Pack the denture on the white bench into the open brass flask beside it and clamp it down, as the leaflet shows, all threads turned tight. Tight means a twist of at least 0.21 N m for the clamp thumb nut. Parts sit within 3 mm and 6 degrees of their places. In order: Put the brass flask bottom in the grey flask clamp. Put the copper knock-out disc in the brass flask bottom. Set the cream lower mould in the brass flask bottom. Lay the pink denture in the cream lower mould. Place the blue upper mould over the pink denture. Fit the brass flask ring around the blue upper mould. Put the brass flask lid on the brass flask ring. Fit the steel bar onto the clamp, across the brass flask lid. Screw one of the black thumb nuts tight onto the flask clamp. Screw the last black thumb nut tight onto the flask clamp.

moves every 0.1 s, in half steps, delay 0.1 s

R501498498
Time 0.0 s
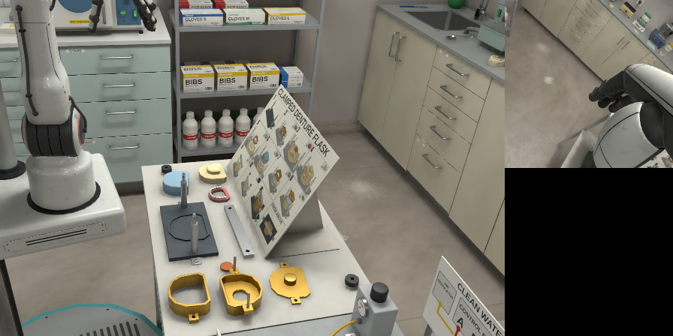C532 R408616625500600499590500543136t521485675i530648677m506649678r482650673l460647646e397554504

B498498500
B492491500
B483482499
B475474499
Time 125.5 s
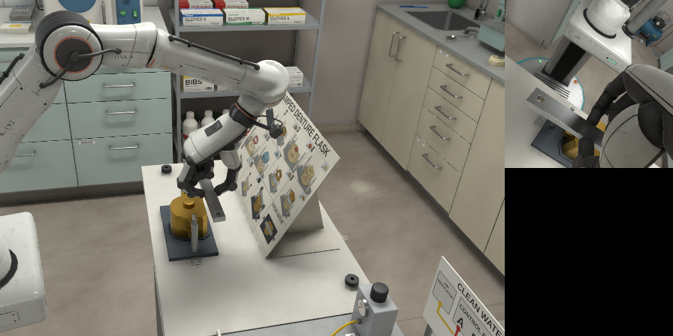C532 R480672499500600501405501470009t524544655i525586656m509563590r486560580l469559573e423575466

R456522536500506502500
R479524516
R493512504
R495500497
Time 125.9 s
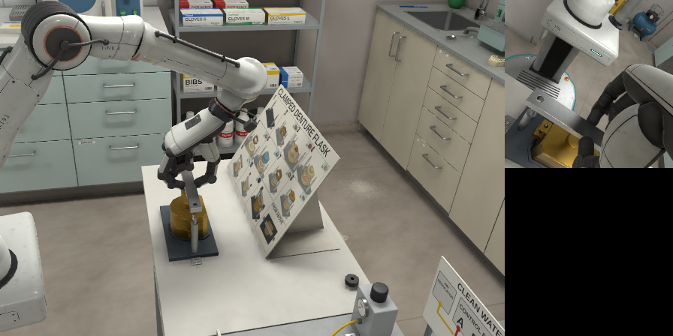C532 R472676506500600500404500474009t524544655i525586656m509564590r486560580l469560572e421574468

hold
hold
R500502498499500504500
R500510498498498507500
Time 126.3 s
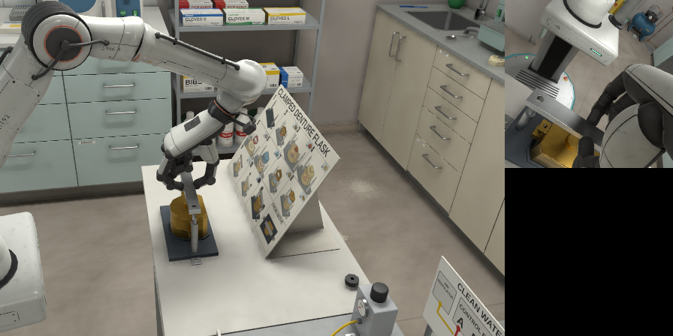C532 R472676505499600501404499474009t524544655i525586656m509564590r486560580l469560572e422575468

R500518498500498506500
R498522499
R499522496
R497520497
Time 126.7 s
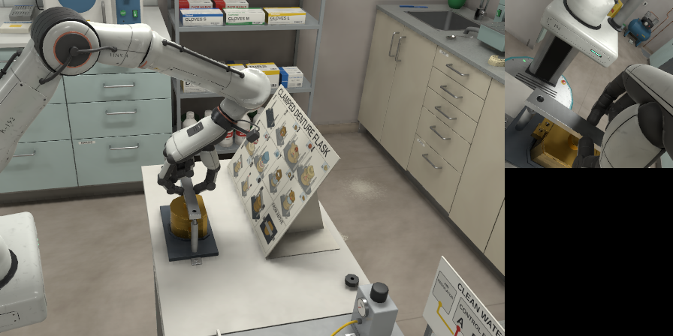C532 R471681505495600500404495473009t524544655i525586656m509564590r486560580l469560572e424578469

R500516498
R500510498
hold
R498498499
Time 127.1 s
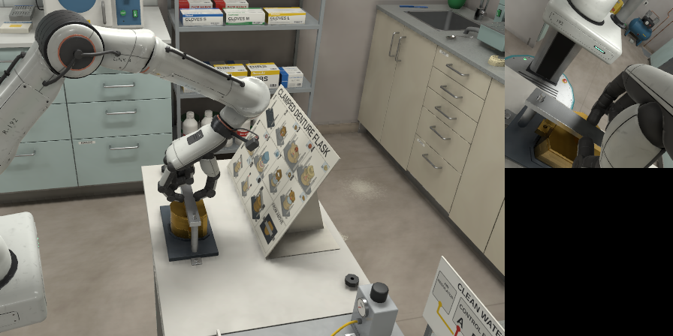C532 R472685505495600500404496473009t524544655i525586656m509564590r486560580l469560572e425579470

R498496499
hold
R500498498t501512495i502488494m500500499r500501499
Rt500504498i501496498m500500499
Rt500499500i500501500m500500501r500499500
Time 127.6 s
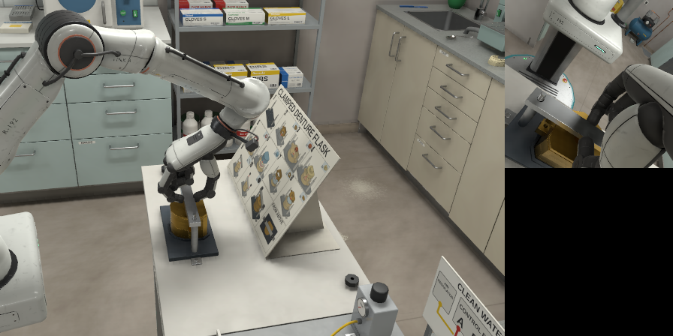C532 R471685505496600500404496473010t524544654i525586657m509564589r486561579l469560572e425579470

Rt500498500m500500501r500499500
Rt500498500i500501500
Rt500498500i500502500
Rt500494501i499507500m500499502r500500502l500499502
Rt500495500i499507499m500499507r500499505
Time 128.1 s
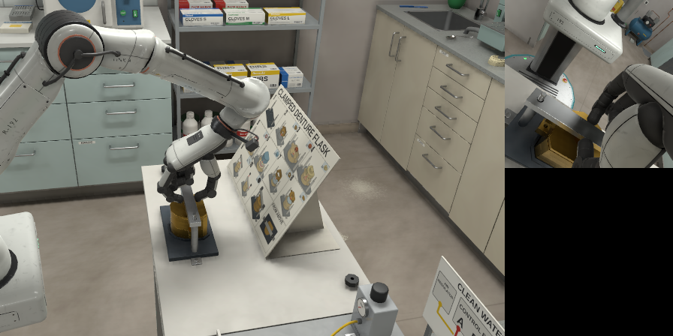C532 R472685505496600500404496473014t524541655i525589657m509564590r486560580l469560572e425579470

Rt500498500m500499508l501497507
Ri500501500m500500509r500498509l501498504
R497496497t500502500m500499508l501498507
R497484497t500501500m500499506r500499506l501499506
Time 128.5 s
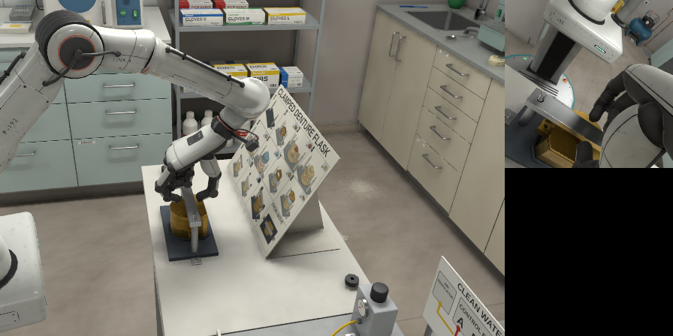C532 R472685505496600500404496473020t524538655i524595656m509563600r486557588l469557578e425578470

R500472498m500499504
R500478498m500500502r500500503
Rl500500501
R500498498l500500501
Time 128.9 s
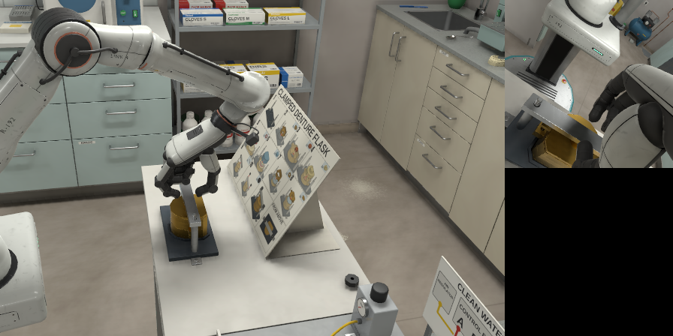C532 R471681505496600500404496473018t524539655i524595657m509561605r486557593l470556584e424577469

hold
hold
Rt500496505i500505506m500500506
Rt500482517i497522518m498505529
Rt501467522i504540521m498535560
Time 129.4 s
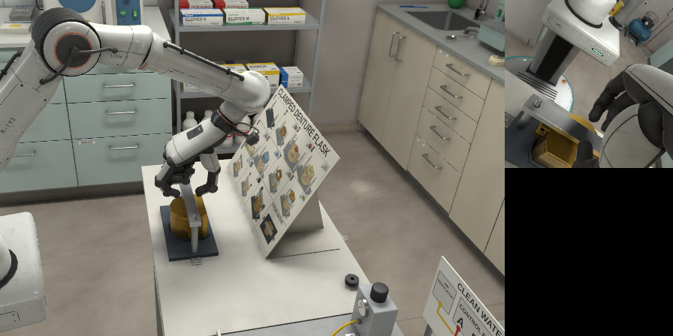C532 R471681505495600500404496473022t524536658i524598661m509561609r486557594l470556585e424577469

Rt499458515i508544511m500567561
Rt498464503i509528501m502579539
Rt497479498i506508500m502546512
Ri503504500m501525501
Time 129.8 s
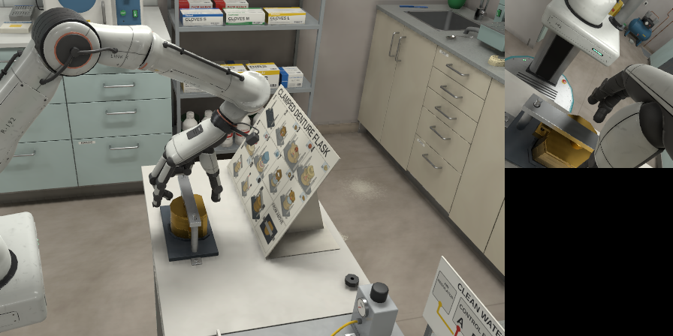C532 R471681505495600500404496473130t523489676i531647677m508635678r486557594l470556585e424577469

hold
hold
hold
hold
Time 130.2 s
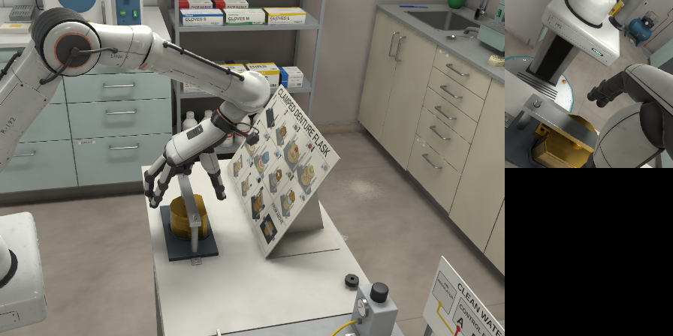C532 R472681505496600500404496473136t521485675i533648677m509649678r486557594l470556585e424577469

R496486507500482500500t500507502i500497501m500497500
R492474517502462500500t500513502i500491501m500492500
R485468531502440500500t500515501i500488500m500488500
R483464539502418500500t500510499i500491499m500488500
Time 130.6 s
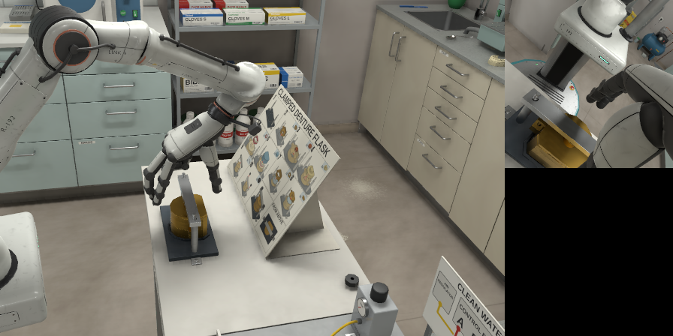C532 R470677509495600501415497448121t522497677i533638679m509641678r486557594l470556585e421577473

R481464546501406498500t500508499i501491499m500488500
R479466549501402498500t500510500i500489500m500488500
R480468551500400500500t500514500i500487500m500488500
R480470551500398500500t500513500i500487500m500488500
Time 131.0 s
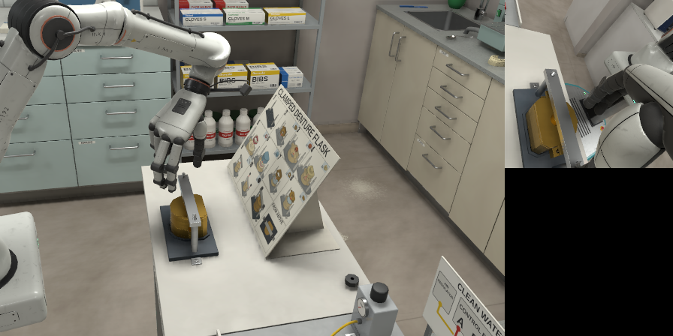C532 R466670520496600500472499404094t522510677i533624678m509625678r486557594l470556585e409573479

R479472549502398500500t500510500i500488500m500488500
R479474547503400497500t500510500i500488500m500488500
R479474549503398497500t500509500i500488500m500488500
R479478549504398499500t500509500i500488500m500488500
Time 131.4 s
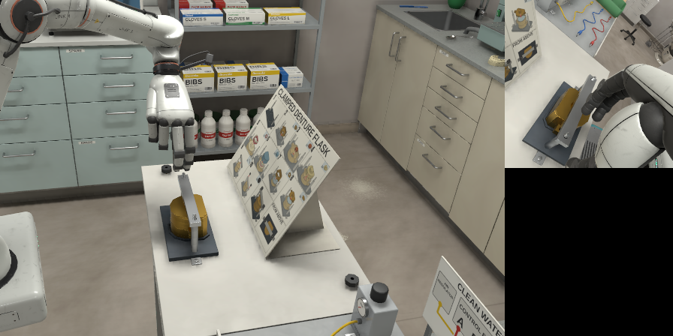C532 R462664531496600499547500412065t522523677i533608678m509610678r486557594l470556585e395565474

R481480546504398499500t500509500i500488500m500488500
R481484546504400499500t500509500i500495500m500490500
R479486547506400499500t500509500i500495500m500495500
R480490544506404499500t500501500i500498500
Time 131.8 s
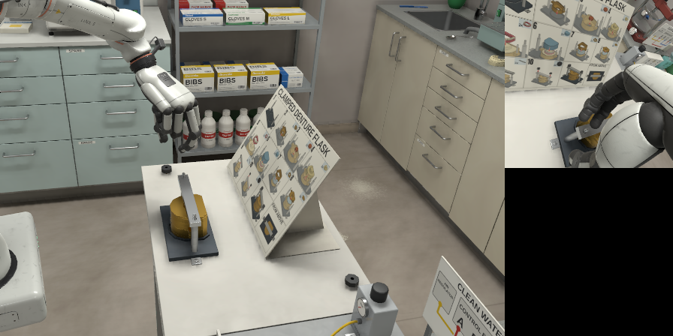C532 R458662541497600497595502470042t522534677i534598678m509597678r486557594l470556585e385558462

R480492542506406499500t500509498i499492499m500494498r500501497l500500498
R482496542506410499500t500502500i500499500m500499500r499500500l501500500
R485500537506420499500t500508498i500497499m500496499r500500499l501500499
R487502530506432500500t499498501i501503501m500502501r500500502l500500501
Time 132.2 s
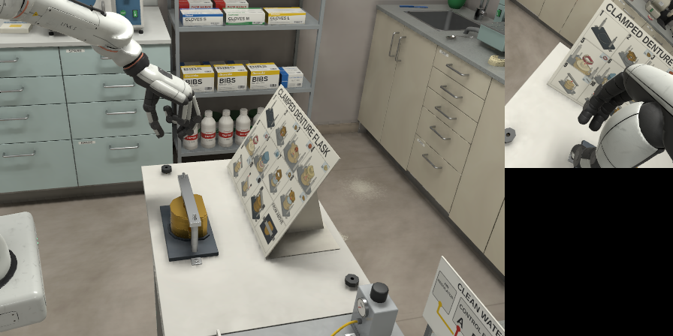C532 R455661551499600497593502536034t522539676i533594678m509594677r486557593l470556584e381556452

R492502525504444501500r500500501
R495502520504454501500l500500501
R494504516504460501500t500499500
R493506514504464501500
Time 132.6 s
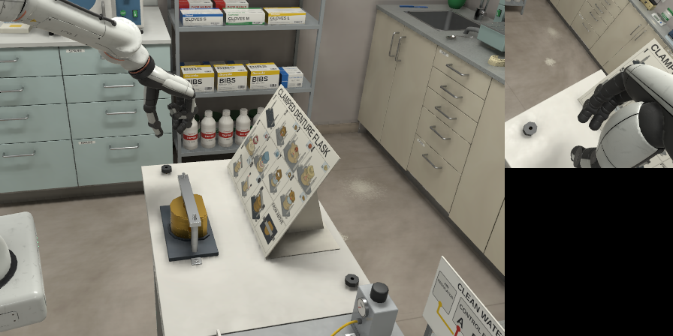C532 R453662556500600497573502568037t521537677i534596678m509595678r486557594l470556585e382556451

R495506514504468501500
R497508513504470501500
R497508511502472501500
R497508511502472501500
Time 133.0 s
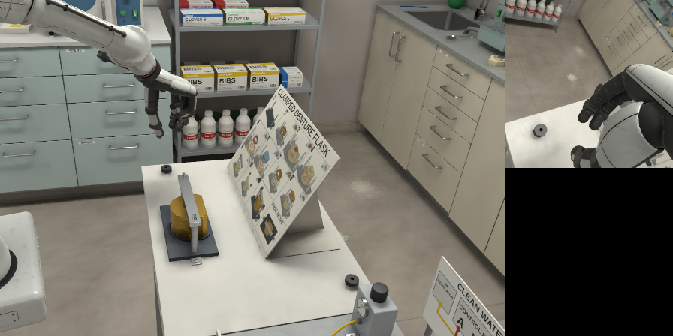C532 R451664560500600498554501584037t521537676i534596678m509595678r486557594l470556585e384556453

R495510512502472501500
R495512512502472501500
R495514514502468501500
R496516516502466501500
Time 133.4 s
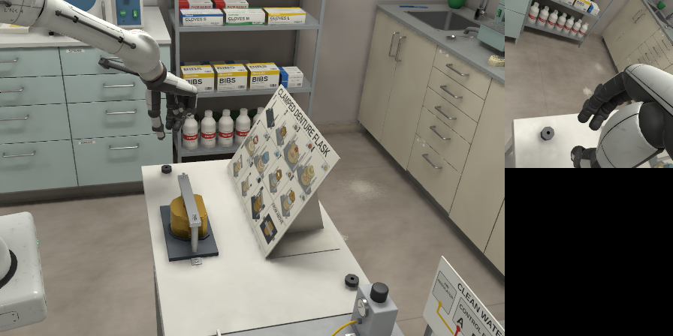C532 R450667563501600499533501594037t521537676i534596678m509595678r486557594l470556585e387557457

R494524516502464501500
R492530517502460501500
R492542518502456501500
R493556520502454501500
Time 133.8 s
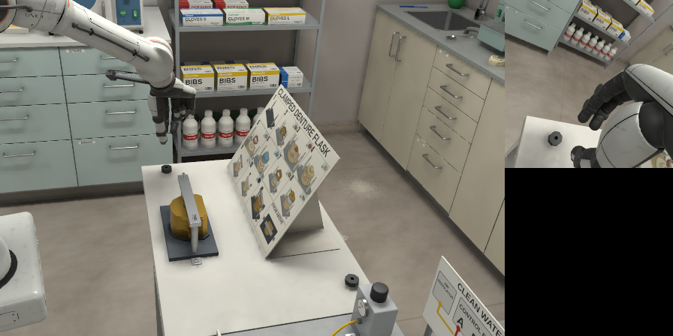C532 R449674568501600499503501600037t521537676i534596678m509595678r486557594l470556585e394561464

R493580520501456504500
R492594517501464504500
R494588510502478501500
R497564503502490501500
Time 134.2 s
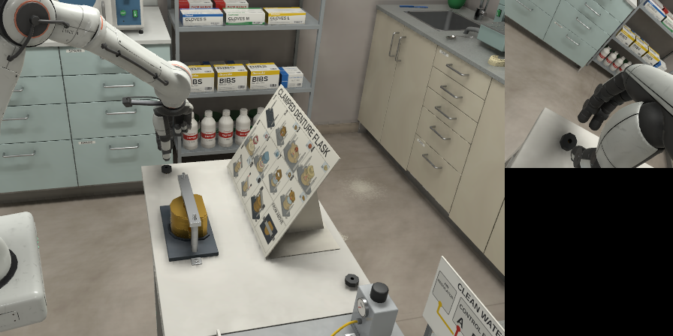C532 R447692572500600500476501597037t521537676i534596678m509595678r486557594l470556585e405569475

R499536496
hold
hold
hold
